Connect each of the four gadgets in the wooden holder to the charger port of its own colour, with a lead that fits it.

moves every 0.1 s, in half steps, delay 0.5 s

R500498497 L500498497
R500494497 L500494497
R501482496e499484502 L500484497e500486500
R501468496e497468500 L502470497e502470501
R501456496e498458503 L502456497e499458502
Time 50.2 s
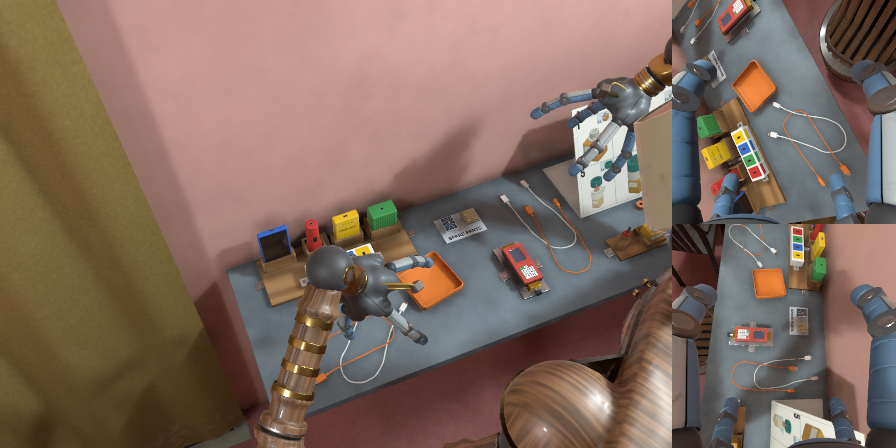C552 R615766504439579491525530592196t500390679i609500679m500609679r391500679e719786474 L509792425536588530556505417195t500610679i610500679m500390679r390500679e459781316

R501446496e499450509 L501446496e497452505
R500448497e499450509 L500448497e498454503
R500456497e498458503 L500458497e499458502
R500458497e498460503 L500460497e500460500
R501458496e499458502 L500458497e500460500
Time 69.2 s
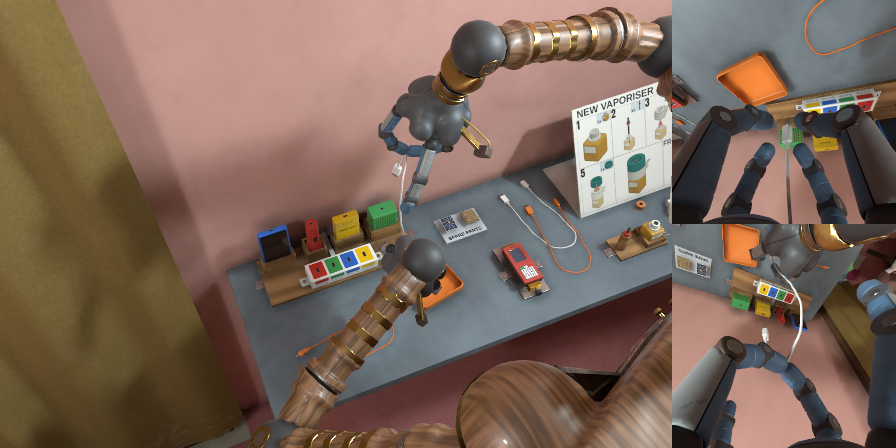C552 R519721461465593515406465500000t500492664i615500677m500508664r385500677e635688485 L521807452496587550435535433041t500530679i531500679m500470679r469500679e460775341

L498498499
hold
hold
hold
L501500498494500501500t500495500i495500500m500505500r505500500
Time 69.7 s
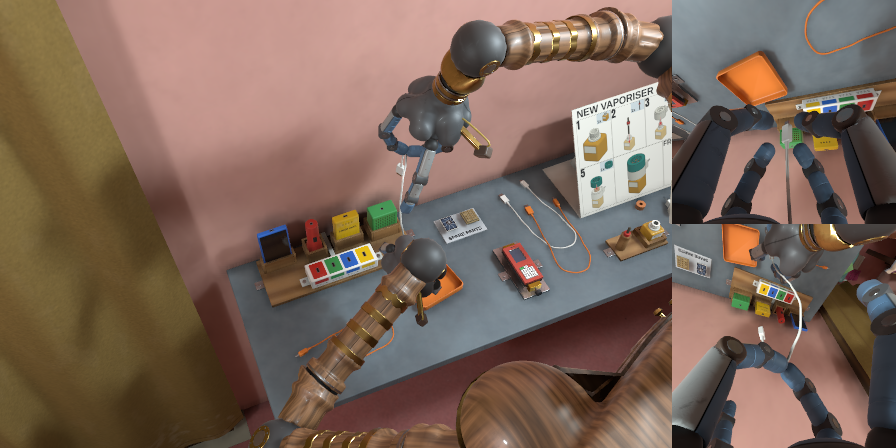C552 R518721461466593515406465499000t500492664i615500677m500508664r385500677e635688485 L521807452496587550435535433041t500530679i531500679m500470679r469500679e460775341

L500498500492500501500
L499496502492500501500t500495500i495500500m500506500r505500500
L499498502492500501500t500495500i495500500m500506500r505500500
Lt500495500i495500500m500506500r505500500
Lt500495500i495500500m500506499r505500500
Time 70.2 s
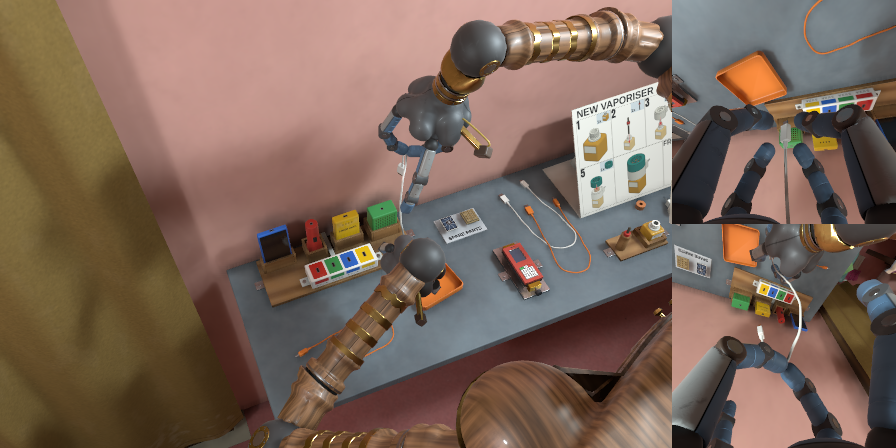C552 R518721461466593515406465499000t500492664i615500677m500508664r385500677e635688485 L521807452496587549435535433041t500530679i531500679m500470679r470500679e459775342

Lt500495500i495500500m500506499r505500500
Lt500495500i495500500m500506500r505500500
Lt500495500i495500500m500505500r506500500
Lt500495500i494500500m500505500r506500500
Lt500500499i494500499m500501499r502500499
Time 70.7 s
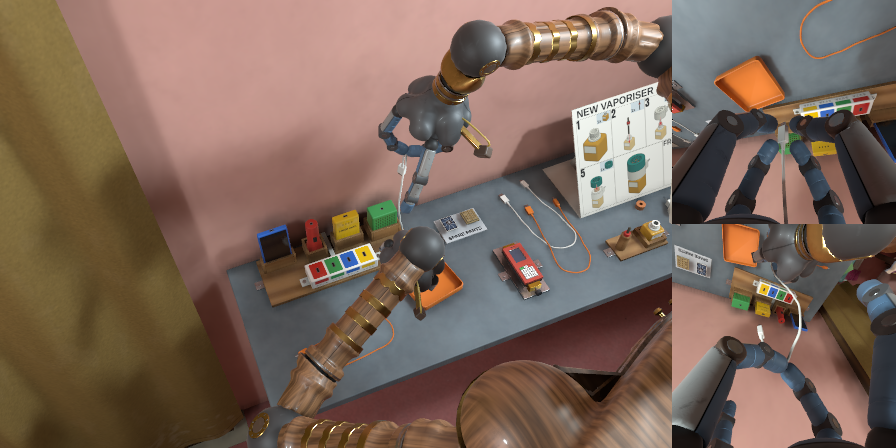C552 R518721461466593515406465499000t500492664i615500677m500508664r385500677e635688485 L520807453495590543435530430023t500521679i523500679m500479679r477500679e459773346

Li494500499
Li494500500r500500499
hold
Li495500500
Lt500494497i491500494m500510495r510500495
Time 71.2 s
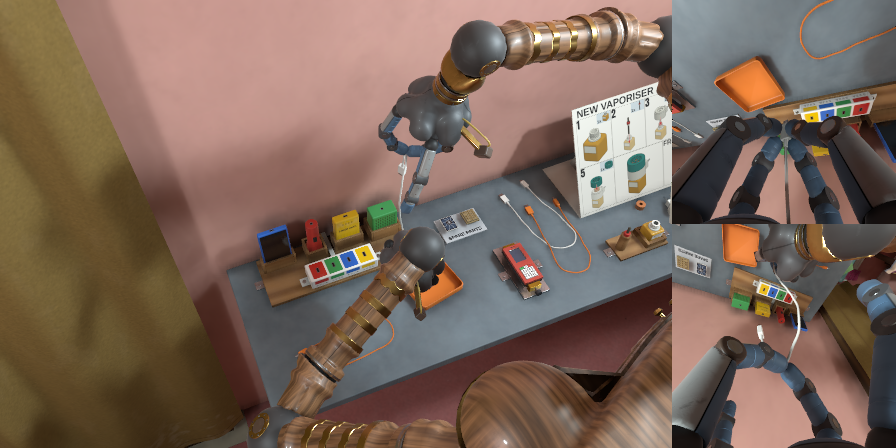C552 R518721461465593515406465499000t500492664i615500677m500508664r385500677e635688485 L520807452495590544435530431012t500515680i516500679m500484680r483500680e459773346

Lt500489494i483500488m500519489r519500489
Lt500485491i478500483m500524485r524499485
Li478500484
Li478500484
Lt500486492i477500484r523499486
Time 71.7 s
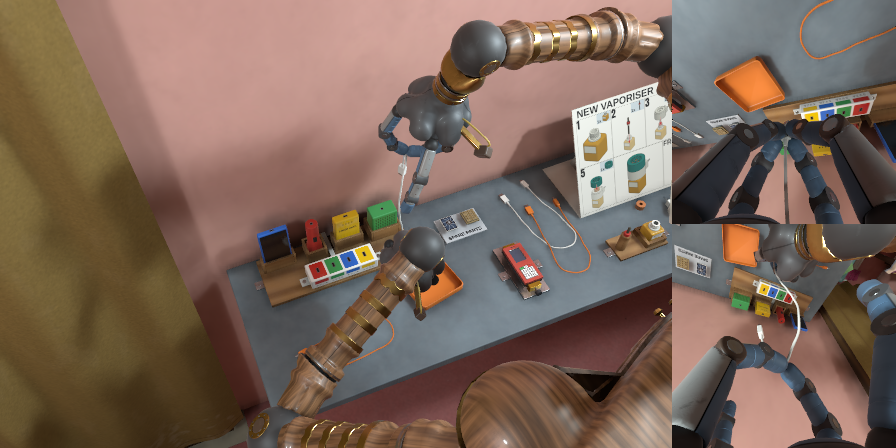C552 R518721461465593515406465499000t500492664i615500677m500508664r385500677e635688485 L520807452495590544435530431013t500516678i509500680m500484679r483500679e459773346

R506500499500498500500 Lt500485491i477500483m499523485r523499485
R519510508500492500500 L500502497504500498500i476501482m499524484r524499484
R536522518499482502500e549532507 L499506494509502497500t500484490
R553542525502472504500 L499506494511502495500i475501482m499525483r525499483
R567560530505464506500 L496500492509504497500
R570586529510456507500 L488486486507506497500t500483489i474501481m499526482r526499483
